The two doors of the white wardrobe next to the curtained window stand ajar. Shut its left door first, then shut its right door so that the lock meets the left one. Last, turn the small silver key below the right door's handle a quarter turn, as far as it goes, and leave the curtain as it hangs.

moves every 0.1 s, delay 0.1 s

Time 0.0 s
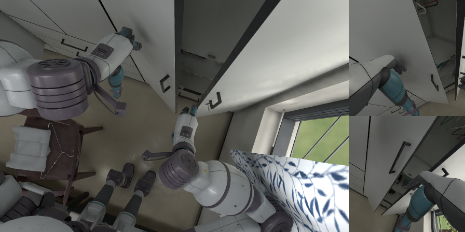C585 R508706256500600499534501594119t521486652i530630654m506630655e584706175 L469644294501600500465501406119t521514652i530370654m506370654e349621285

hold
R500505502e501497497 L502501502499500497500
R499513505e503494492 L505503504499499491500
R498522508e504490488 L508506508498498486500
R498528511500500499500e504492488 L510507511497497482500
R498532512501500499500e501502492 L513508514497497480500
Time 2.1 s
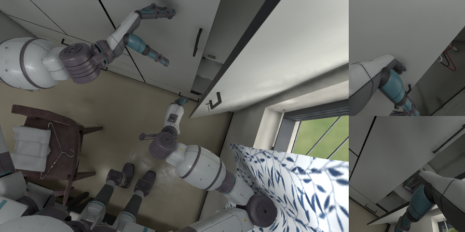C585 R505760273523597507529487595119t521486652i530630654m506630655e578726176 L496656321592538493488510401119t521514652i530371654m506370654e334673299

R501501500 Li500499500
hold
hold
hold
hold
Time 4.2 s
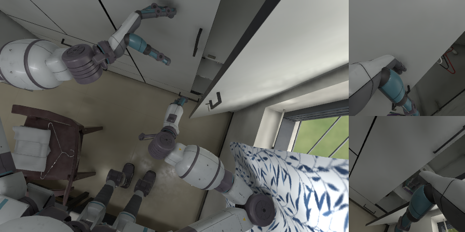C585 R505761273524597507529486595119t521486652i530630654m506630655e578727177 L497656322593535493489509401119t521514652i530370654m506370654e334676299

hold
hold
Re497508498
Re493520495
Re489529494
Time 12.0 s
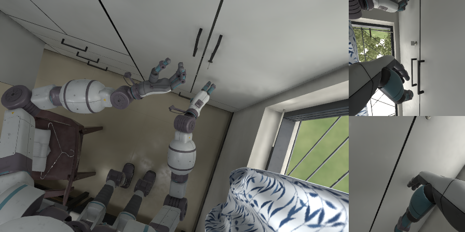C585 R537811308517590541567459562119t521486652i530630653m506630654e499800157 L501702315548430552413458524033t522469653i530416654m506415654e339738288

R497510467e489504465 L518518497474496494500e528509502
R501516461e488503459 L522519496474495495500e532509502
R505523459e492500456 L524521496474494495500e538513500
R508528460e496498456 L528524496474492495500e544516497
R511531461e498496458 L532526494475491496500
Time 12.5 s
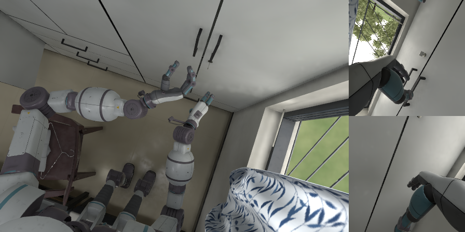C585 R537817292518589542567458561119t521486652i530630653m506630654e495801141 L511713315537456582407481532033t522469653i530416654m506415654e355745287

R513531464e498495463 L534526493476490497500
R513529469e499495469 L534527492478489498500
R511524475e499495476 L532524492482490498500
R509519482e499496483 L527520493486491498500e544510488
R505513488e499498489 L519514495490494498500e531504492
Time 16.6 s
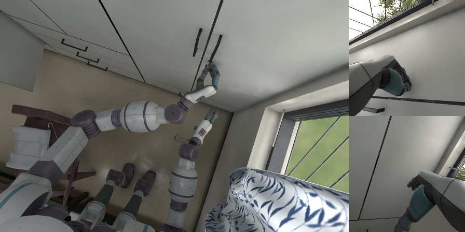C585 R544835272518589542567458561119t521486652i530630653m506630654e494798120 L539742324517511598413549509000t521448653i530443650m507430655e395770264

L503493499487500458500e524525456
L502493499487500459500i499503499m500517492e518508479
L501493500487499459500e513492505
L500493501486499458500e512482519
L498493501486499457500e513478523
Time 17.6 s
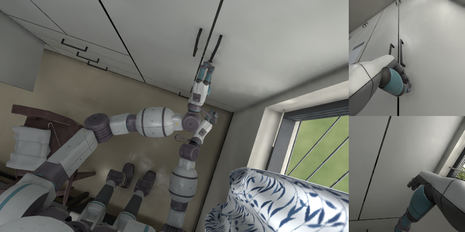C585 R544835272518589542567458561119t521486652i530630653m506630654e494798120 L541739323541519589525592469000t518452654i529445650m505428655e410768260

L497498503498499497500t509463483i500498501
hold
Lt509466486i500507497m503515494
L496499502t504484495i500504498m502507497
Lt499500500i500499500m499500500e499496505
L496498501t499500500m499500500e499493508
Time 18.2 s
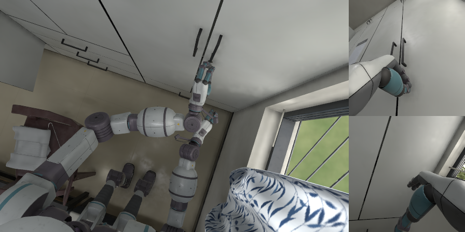C585 R544835272518589542567458561119t521486652i530630653m506630654e494798120 L541738323541519589528591468000t517453654i529446649m505428655e411767261

L496499500t500500499i500497501m499499500e498493509
L496500497t500499499i500496501e498496505
L496500494t500500499i500495500m500498499e497500501
L494500488t501504499i500490501m500495499e496504498
L493501481t504508499i500481503m501492499e494508496
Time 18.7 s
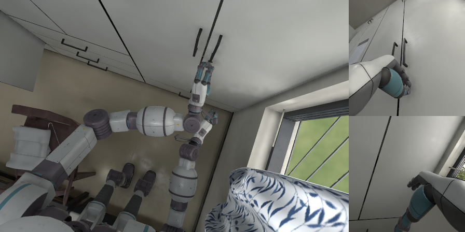C585 R544835272518589542567458561119t521486652i530630653m506630654e494798120 L540738322541518589529590468002t516457654i529441650m503426655e410764264

L490500472t505510499i500478504m502491500e492511493
L488499465t503510500i501481503m502491500e491512491
L486500459t501509500i501486502m501491500e490514489
L485501456t500509500i501488501m500490500e491515488
L486500459t501510500i500489501m500489500e493513489
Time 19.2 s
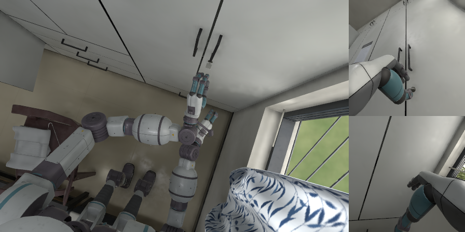C585 R544835272518589542567458561119t521486652i530630653m506630654e494798120 L533738304541519589529590467037t521470653i530413654m505412654e405771260

L489499465t501509500i500492500e495510490
L492499475i500496500e497507492
L495501483i500499500m501500500e498505494
L497501491i500501500m500501500e500503497
Lm500501500e500501499
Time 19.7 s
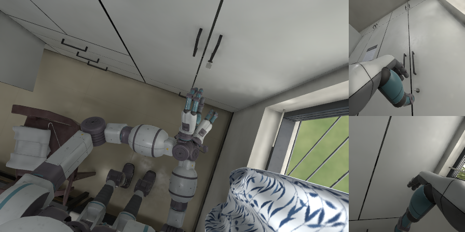C585 R544835272518589542567458561119t521486652i530630653m506630654e494798120 L529738291541519589529590467056t522480653i530403655m506403654e403775256

hold
L500499500
hold
hold
hold
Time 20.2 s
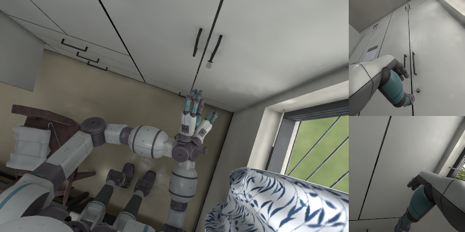C585 R544835272518589542567458561119t521486652i530630653m506630654e494798120 L528738290541519589529590468056t522480653i530404655m506403654e403775256

hold
hold
hold
hold
hold
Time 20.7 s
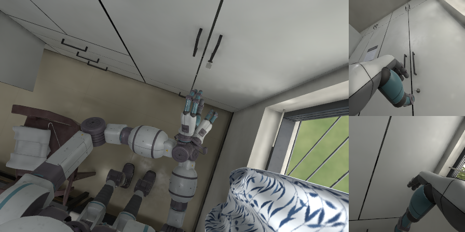C585 R544835272518589542567458561119t521486652i530630653m506630654e494798120 L528738290541519589529590468056t522480653i530404655m506403654e403775256

done
